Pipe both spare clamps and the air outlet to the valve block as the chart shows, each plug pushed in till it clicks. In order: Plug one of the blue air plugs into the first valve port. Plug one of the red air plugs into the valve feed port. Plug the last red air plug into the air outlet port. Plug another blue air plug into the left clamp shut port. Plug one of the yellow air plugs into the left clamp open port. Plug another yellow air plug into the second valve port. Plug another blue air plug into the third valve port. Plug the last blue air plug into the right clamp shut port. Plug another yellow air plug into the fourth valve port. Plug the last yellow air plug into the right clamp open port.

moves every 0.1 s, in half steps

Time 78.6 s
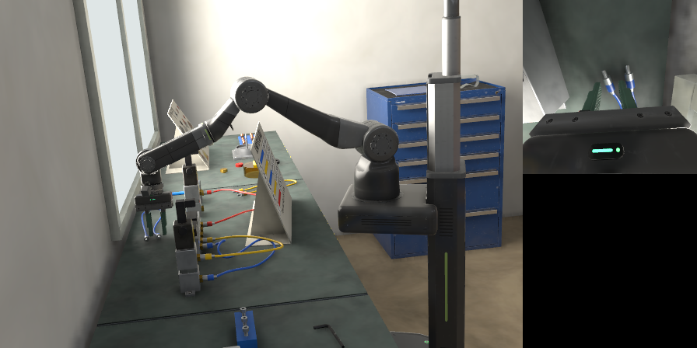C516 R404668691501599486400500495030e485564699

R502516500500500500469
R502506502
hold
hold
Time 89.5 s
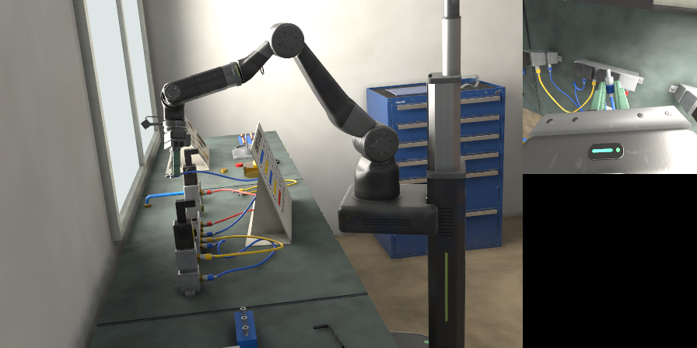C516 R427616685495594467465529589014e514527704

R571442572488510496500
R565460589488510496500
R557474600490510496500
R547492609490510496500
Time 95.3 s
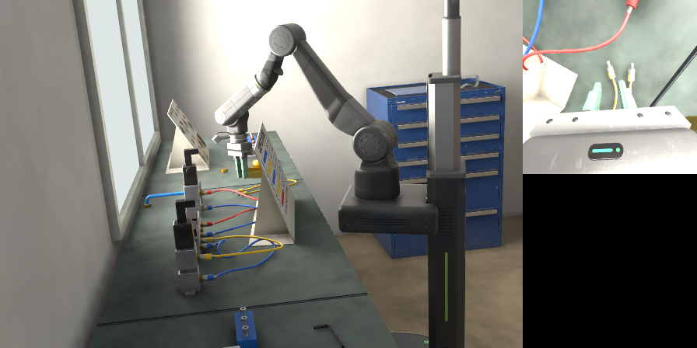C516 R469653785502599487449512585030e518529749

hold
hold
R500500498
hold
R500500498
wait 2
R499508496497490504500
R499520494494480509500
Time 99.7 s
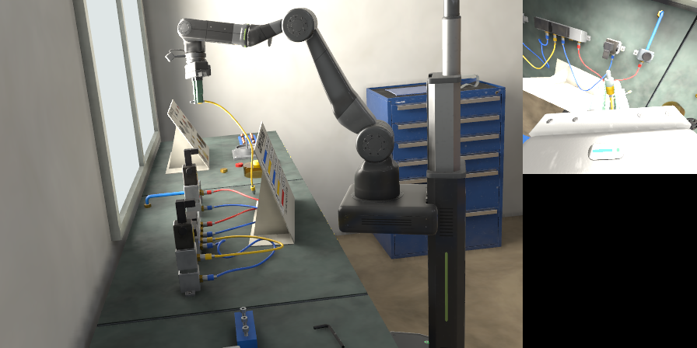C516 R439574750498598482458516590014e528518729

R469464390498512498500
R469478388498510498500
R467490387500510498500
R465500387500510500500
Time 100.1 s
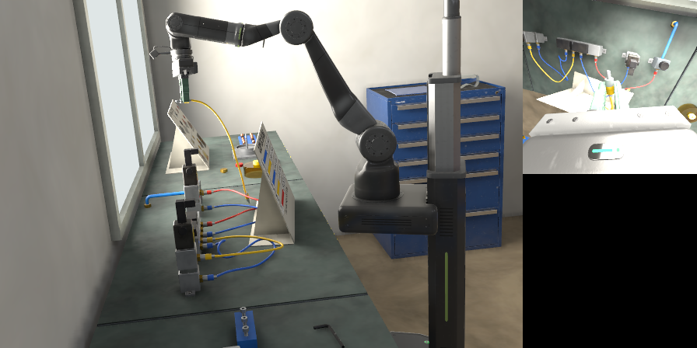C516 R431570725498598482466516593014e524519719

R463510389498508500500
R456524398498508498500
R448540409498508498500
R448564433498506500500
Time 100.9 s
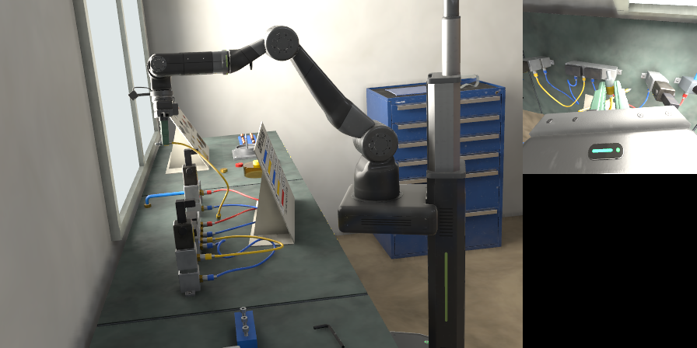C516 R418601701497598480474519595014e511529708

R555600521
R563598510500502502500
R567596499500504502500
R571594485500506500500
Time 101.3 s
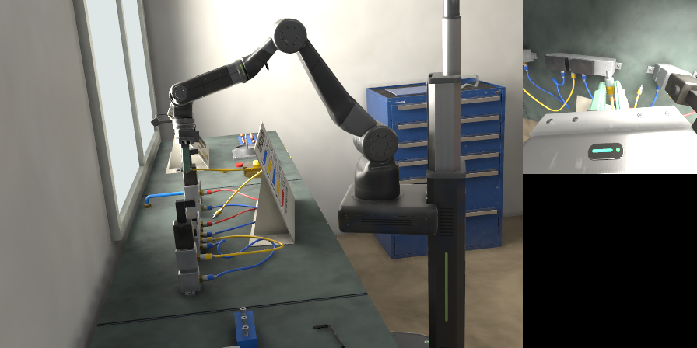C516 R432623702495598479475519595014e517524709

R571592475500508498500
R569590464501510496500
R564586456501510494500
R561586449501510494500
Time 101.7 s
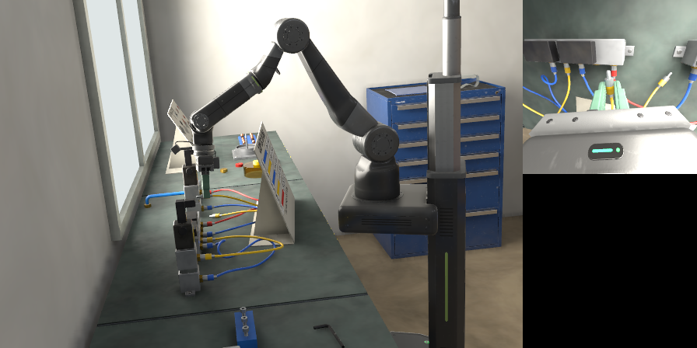C516 R445641695497598480482519597014e518524705

R553586446501510496500
R540580450501510496500
R525570457499510496500
R509550471
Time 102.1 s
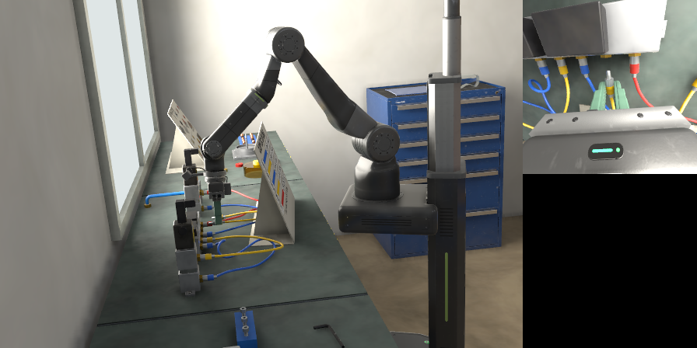C516 R453661683499598481491519598014e513529697

R496530487
R496512497500500500500
hold
R502498500
R502498500
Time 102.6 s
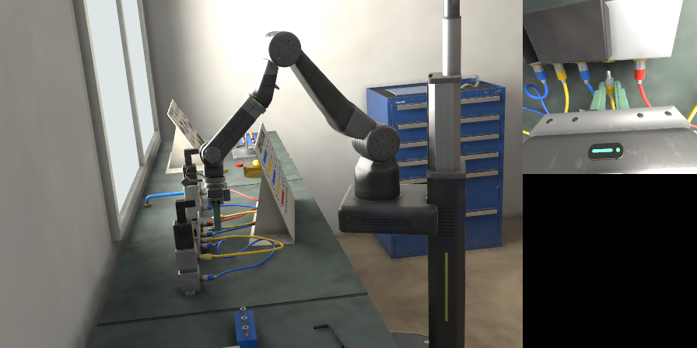C516 R452663682499598481491519598014e510532695

hold
hold
R504498503
R503496505
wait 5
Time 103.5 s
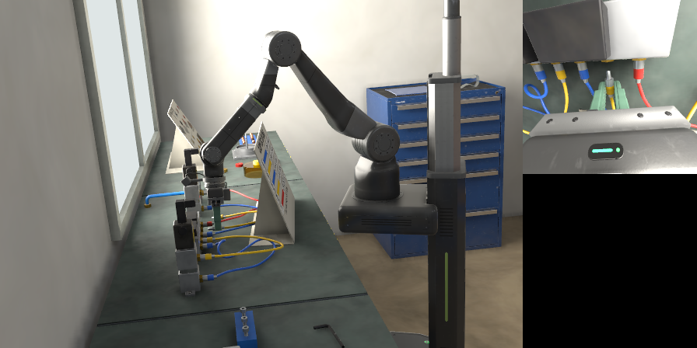C516 R452663682499598481491519598014e510532695

R496498501500500498500
R489496502
R488496502500500498500
R486496500
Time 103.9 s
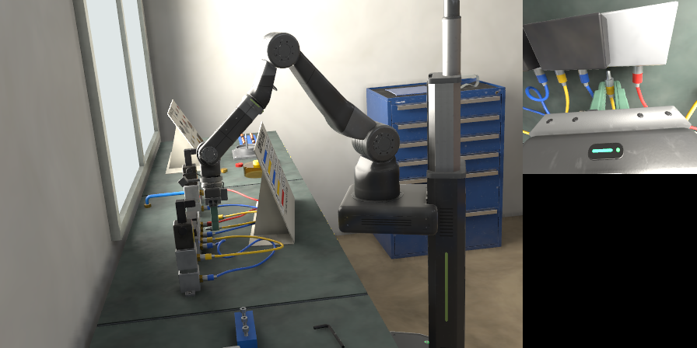C516 R450663682500598481491519598014e509533695

R486498500
R484498499
R484498499
R482498499
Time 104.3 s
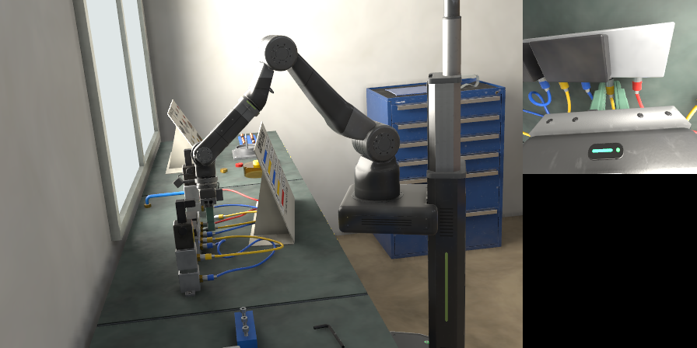C516 R447663682501598481491519598014e507535695

R478498498
R476498500
R478498498
R484498499
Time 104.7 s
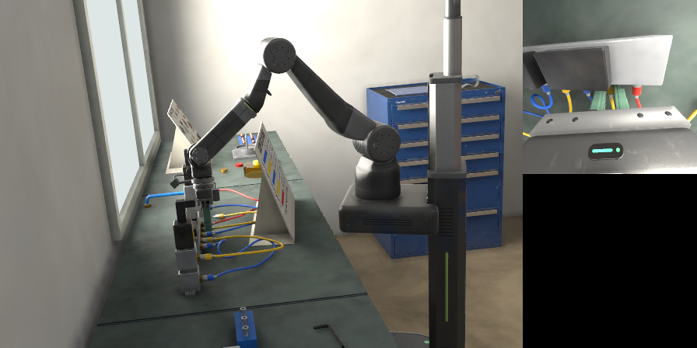C516 R445663682502598481491519598014e506537695

hold
hold
R492498501
R500498502499502506512
hold
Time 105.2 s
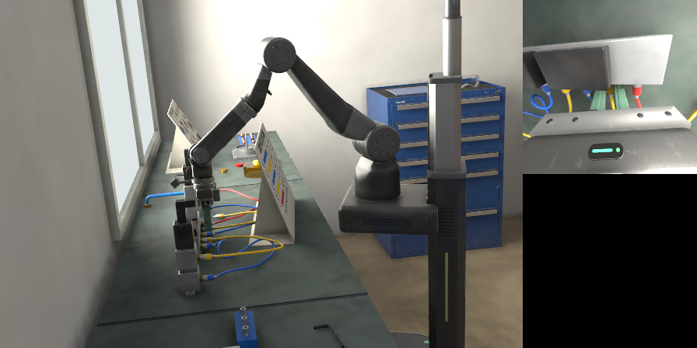C516 R445663682501598481491519598014e506536695

hold
R500496502
hold
hold
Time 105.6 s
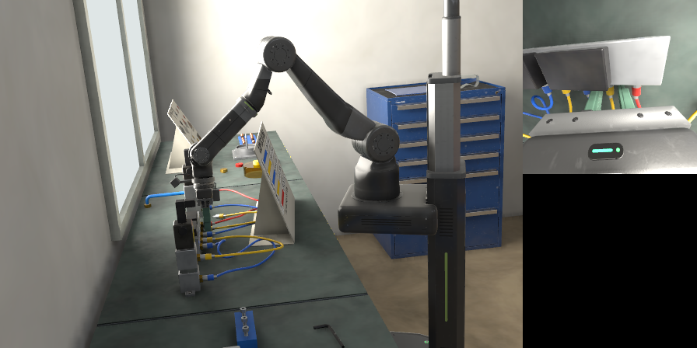C516 R445663682500598481491519598026e507536695

R504496501
R508484503
R515468510500502500500
R524448530502508500500
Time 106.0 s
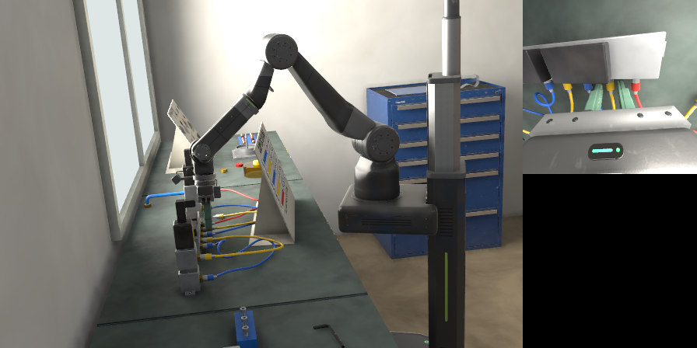C516 R446660683500598481492519598026e509533696

R528436553506514501504
R524442577510520504500
R516460590512528504500
R509472593514534504500
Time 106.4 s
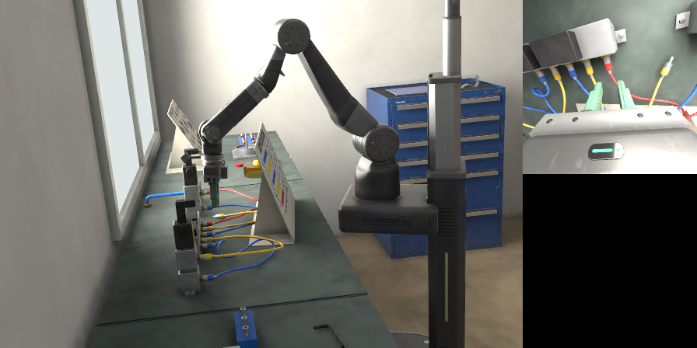C516 R451648698495599487507513599030e519524704

R508476590516536503500
R511482581516536503500
R512488567514532502500
R507492546510522502500
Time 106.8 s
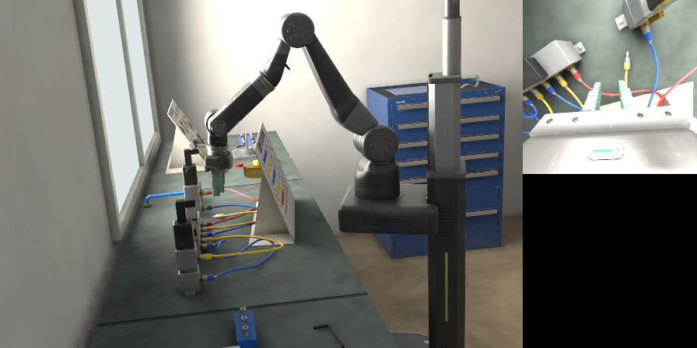C516 R453644716492600500533503594030e523520709

R506496527506514499500
hold
R501500504502502500500
hold
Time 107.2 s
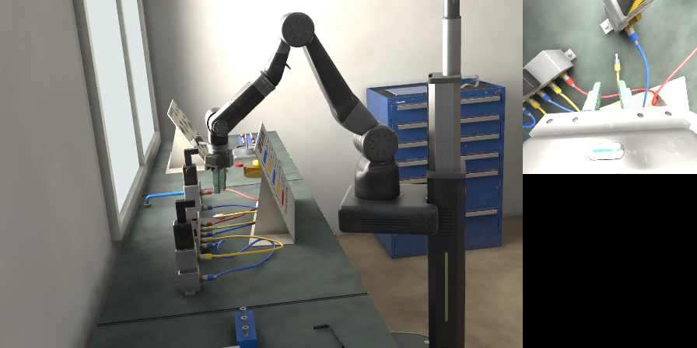C516 R453644719492600503539500592030e523520710

R502498500
R502498500500498502500
R499504508495492505500
R497512518491488507500
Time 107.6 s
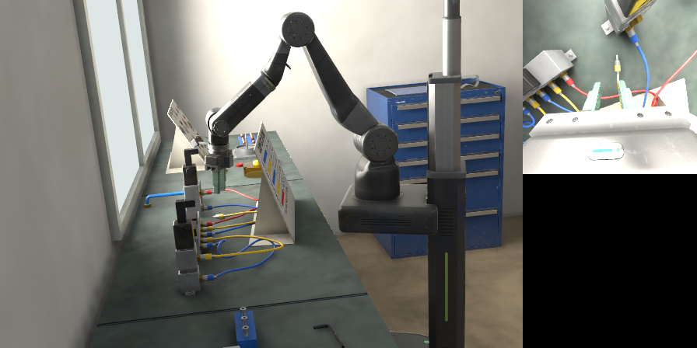C516 R453644720490600502537502593030e523520710

R496528526489484508500
R494542523488482510500
R495548517491488507500
R500550512493492503500
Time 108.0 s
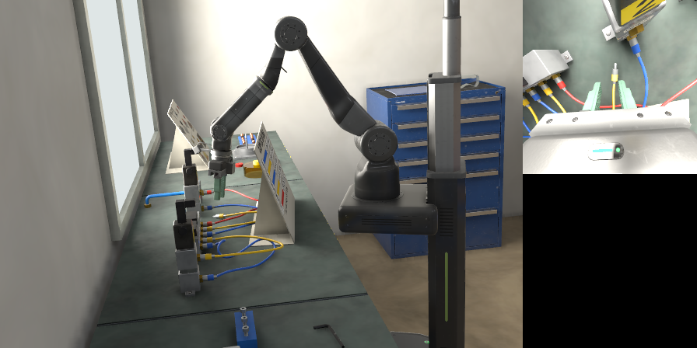C516 R451653724485599492526511596030e517524715

R501550506495494503500
R501550504
R502546502
R502540500
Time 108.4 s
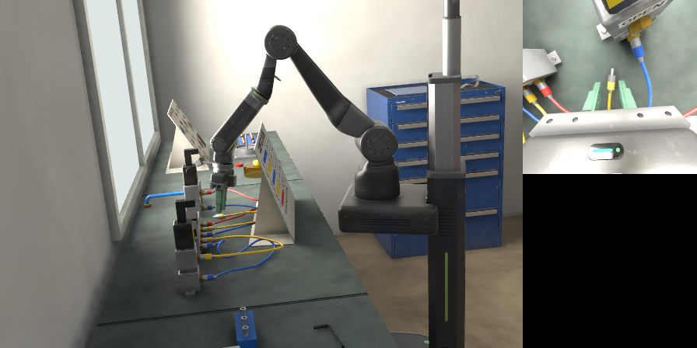C516 R451663726484598490523514596030e510529716

R502530500
R502518500
R502506500
hold
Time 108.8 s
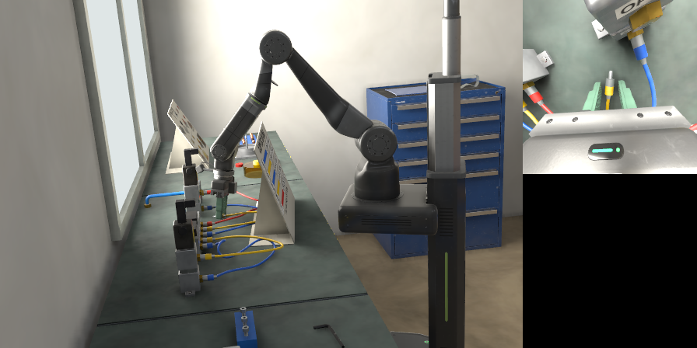C516 R451669726484598490523514596030e507532716

R502500500500498500470
hold
hold
hold
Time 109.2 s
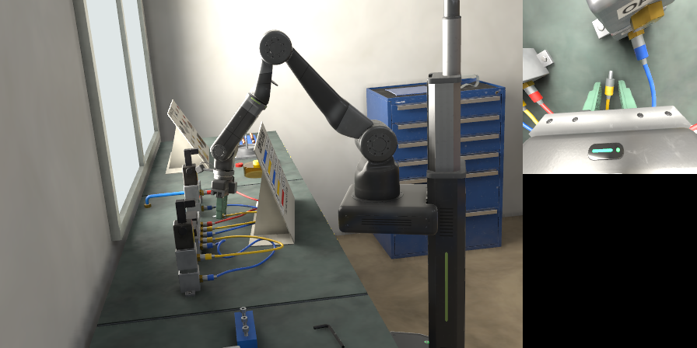C516 R451669726484598490522514597030e507532716

hold
hold
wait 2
R502482500
R502462502498500502500
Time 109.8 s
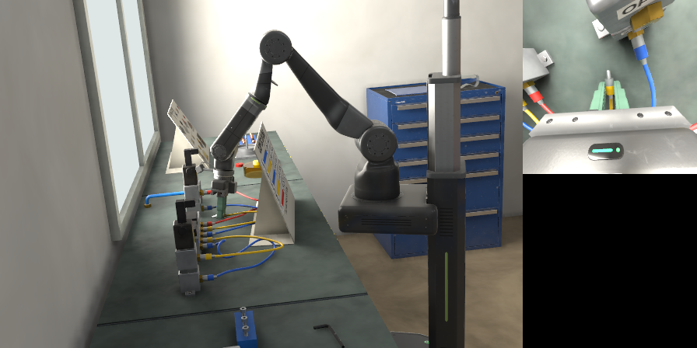C516 R451668726484598490522514597014e508532716

R502440511489496504500
R503428521481490507500
R503440531470484509500
R504458535462480512500
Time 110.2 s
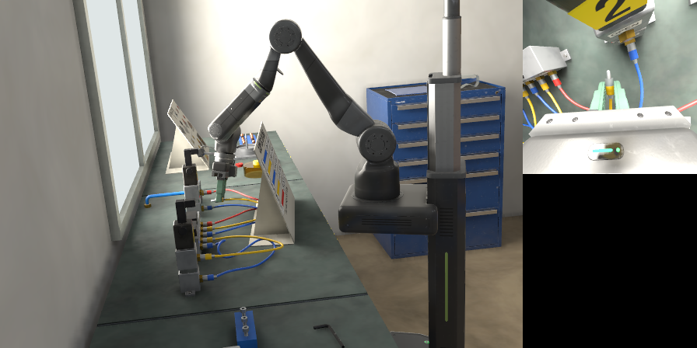C516 R451655730480595475515528595014e516525724

R504466541456478511500
R501466543454476509500
R492480539458480507500
R483496530467484505500
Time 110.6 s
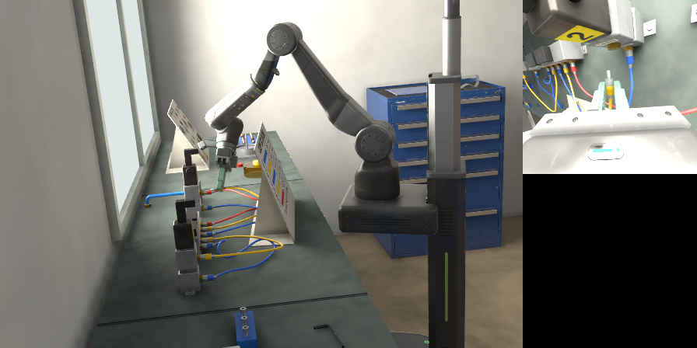C516 R450649738480580444497557582014e514529741

R481510515479490503500
R483516503
R490510498
hold
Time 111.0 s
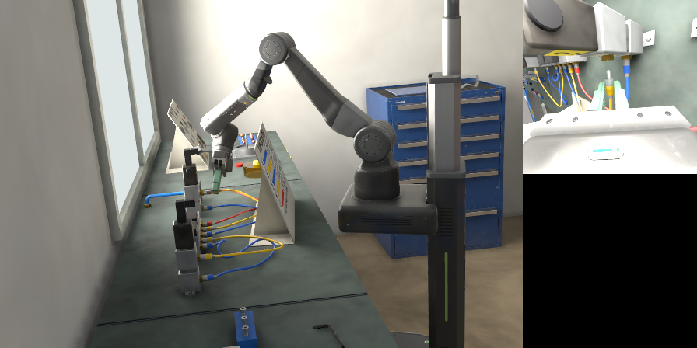C516 R447651740482574436493564576014e509535746

hold
hold
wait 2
R496498501
R490496500
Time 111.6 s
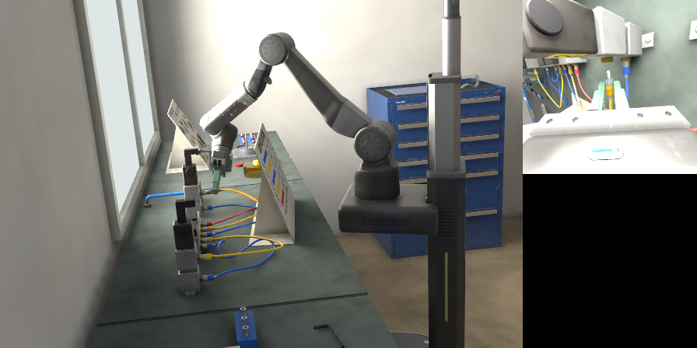C516 R446651741481574436493564576014e509536746

R486496500
R486498498
R486500498
R484498497
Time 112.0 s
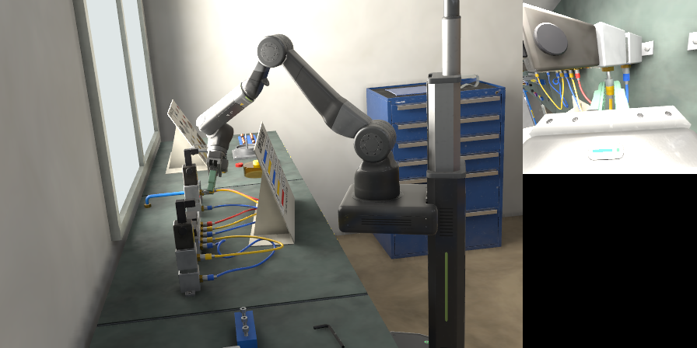C516 R442651740482574436493564576014e507537745

R484498497
R478496500
R478496500
R476498500500502502500
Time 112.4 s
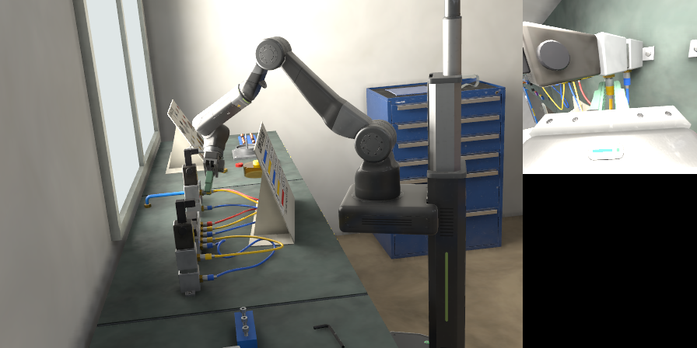C516 R440651740483574435493564576014e505539745

R478498500
hold
hold
R492498501
R498498502501504504526
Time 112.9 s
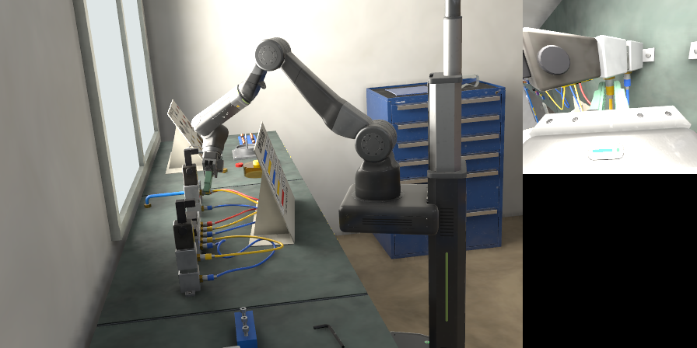C516 R439651740484574435493565576014e505539745

R500498502
hold
hold
hold
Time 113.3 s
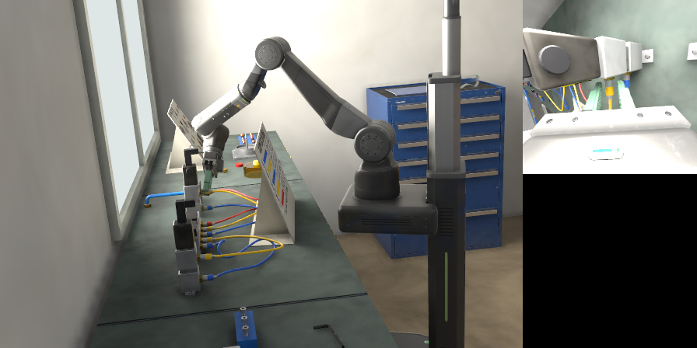C516 R439651740482574436493564576026e505539745

hold
R504496501
R507488509
R509474518
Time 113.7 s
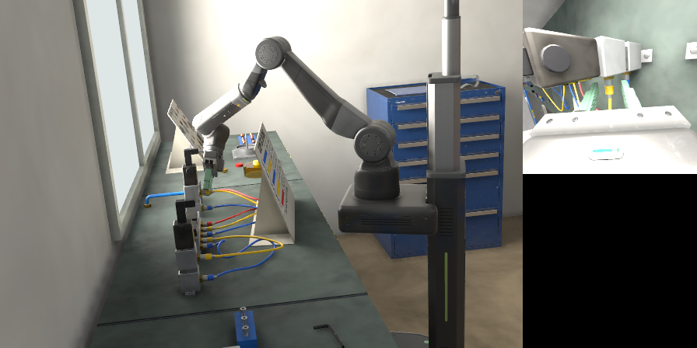C516 R439650741482574436493564576040e506538745

R517454533504498501500
R525438545510498500500
R527430547519498497500
R522428540527496496500
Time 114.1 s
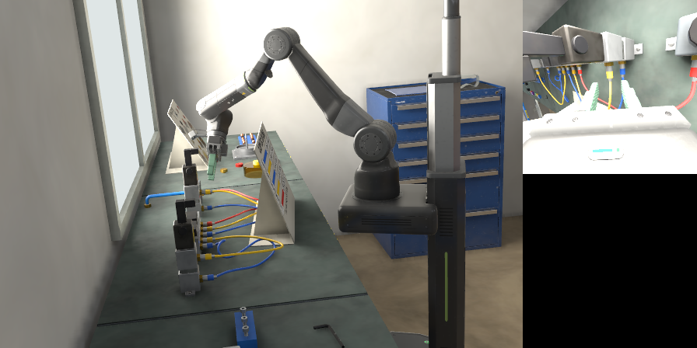C516 R444638750483579441493558581040e514531745

R519426535531496497500
R519428535531496495500
R517434533527496494500
R512444528525498496500
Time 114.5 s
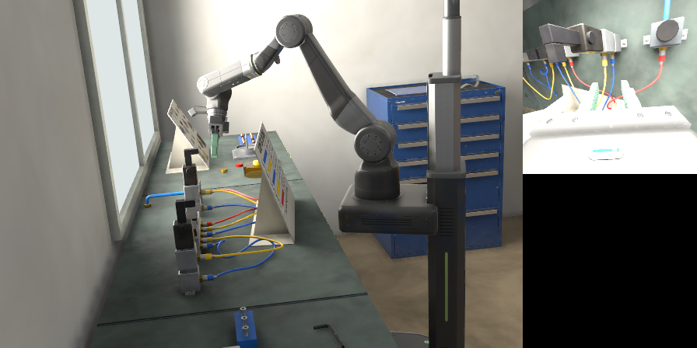C516 R448622758488591460492539592040e524522739

R509458518516498499500
R507472507508498499500
R503488505504500499500
hold
